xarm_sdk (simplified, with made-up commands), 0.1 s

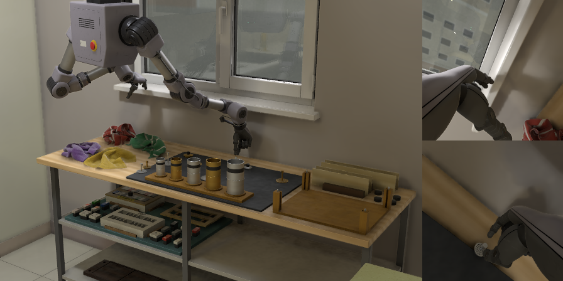R 574 -230 51, -27 -7 -96, 90 34 -28, 13, tips 15 27 124, 22 66 125, 5 44 74, -11 40 66, -27 38 60. L 380 337 285, 21 55 -81, -94 -10 -31, 96, tips 15 12 123, 26 -105 124, 5 -106 125, -16 -106 122, -40 -102 103. Base. Camera -1422 -2331 970, 63 72 -28, 76 -65 1
right.set_servo_cartesian([574.2, -230.4, 51.3, -163.9, -1.4, 110.1])
right.set_gripper_position(118)
right.move_thumb(14.8, 26.6, 124.2)
right.move_index(22.2, 66.1, 125.4)
right.move_middle(5.0, 43.7, 74.3)
right.move_ring(-11.3, 39.8, 66.1)
right.move_little(-27.0, 37.6, 59.7)
left.set_servo_cartesian([380.1, 337.3, 285.4, -158.7, 30.2, -72.9])
left.set_gripper_position(850)
left.move_thumb(15.0, 12.0, 123.1)
left.move_index(25.9, -105.4, 124.4)
left.move_middle(5.0, -106.2, 125.3)
left.move_ring(-16.1, -106.3, 121.7)
left.move_little(-39.7, -102.0, 103.2)
base.move(0.0, 0.0, 0.0)

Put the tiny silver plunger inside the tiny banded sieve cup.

right.set_servo_cartesian([570.1, -232.1, 35.3, -164.1, -1.3, 110.1])
right.set_gripper_position(117)
right.move_thumb(14.7, 26.6, 124.3)
right.move_index(21.8, 66.2, 125.4)
right.move_middle(5.0, 44.3, 74.3)
right.move_ring(-11.3, 39.7, 66.4)
right.move_little(-27.0, 38.3, 59.6)
left.set_servo_cartesian([380.2, 337.3, 285.4, -158.8, 30.2, -72.9])
base.move(0.1, -0.1, 0.0)
